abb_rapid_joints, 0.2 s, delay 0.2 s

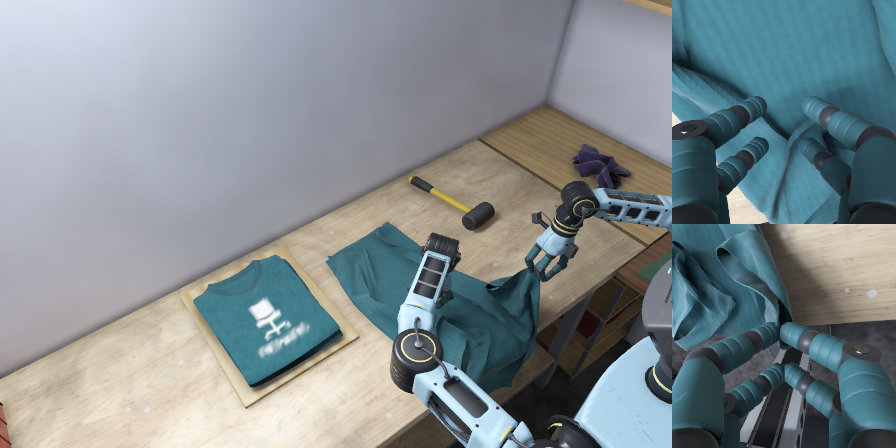R joints 94 67 -84 117 -75 87 -29, 420 -210 1045, 0 25 -97, -17 -95 -25, 0, tips 18 -9 129, 19 5 128, -19 5 128, -19 -5 128. L joints 90 12 -94 69 -93 82 -54, 560 23 960, 10 -2 -99, -36 -93 -2, 26, tips 19 21 131, 19 -21 131, -19 -20 131, -19 21 131. Torso joints 714. Base. Camera 1 625 2049, 61 -37 -71, -56 -83 -5
T_ROB_R: MoveAbsJ [94.0,67.0,-83.9,116.8,-74.9,86.6,-29.3], vmax, fine, tool0;
T_ROB_R: g_MoveTo 0.0;
T_ROB_R: Set_thumb [18.3,-9.2,129.1];
T_ROB_R: Set_index [18.6,4.7,127.7];
T_ROB_R: Set_middle [-18.6,5.3,128.2];
T_ROB_R: Set_ring [-18.6,-4.6,127.9];
T_ROB_L: MoveAbsJ [89.8,12.0,-94.0,68.6,-93.2,82.0,-54.3], vmax, fine, tool0;
T_ROB_L: g_MoveTo 25.7;
T_ROB_L: Set_thumb [18.8,21.2,131.3];
T_ROB_L: Set_index [18.6,-20.6,131.2];
T_ROB_L: Set_middle [-18.6,-20.5,131.0];
T_ROB_L: Set_ring [-18.6,20.8,131.1];
Set_torso [714.4];
Set_base [0.0,0.0,0.0];

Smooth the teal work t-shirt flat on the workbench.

T_ROB_R: Set_thumb [18.7,9.5,118.3];
T_ROB_R: Set_index [18.6,-20.4,111.4];
T_ROB_R: Set_middle [-18.6,-20.8,110.4];
T_ROB_R: Set_ring [-18.6,21.2,110.4];
T_ROB_L: MoveAbsJ [90.9,15.9,-93.9,67.1,-95.3,80.2,-45.3], vmax, fine, tool0;
T_ROB_L: g_MoveTo 31.2;
T_ROB_L: Set_thumb [18.8,24.2,131.4];
T_ROB_L: Set_index [18.6,-24.2,131.2];
T_ROB_L: Set_middle [-18.6,-23.8,131.0];
T_ROB_L: Set_ring [-18.6,24.1,131.2];
Set_base [0.0,0.3,0.0];
